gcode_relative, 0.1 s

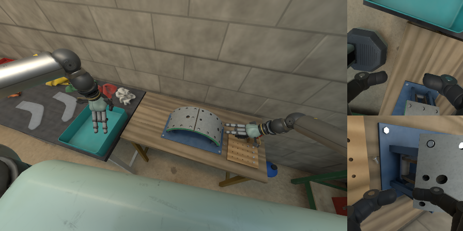R 518 -296 933, 3 66 -75, -3 75 66, 19, tips 0 -20 128, 23 99 132, 0 17 130, -23 101 130. L 434 413 1095, 0 -1 -100, 99 10 0, 45, tips 0 33 129, 23 -103 129, 0 -31 131, -23 -102 130. Base. Head 10 56. Camera 125 12 1648, 55 10 -83, 17 -98 0

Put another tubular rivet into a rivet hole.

T1 G91 G1 X-1.4 Y-18.0 Z-11.3 A-5.2 B1.8 C-4.8 S20.5
T1 M100 (index) 0.0 1.2 -1.3
T2 G91 G1 X0.0 Y0.0 Z0.0 A0.0 B0.0 C0.0 S45.3
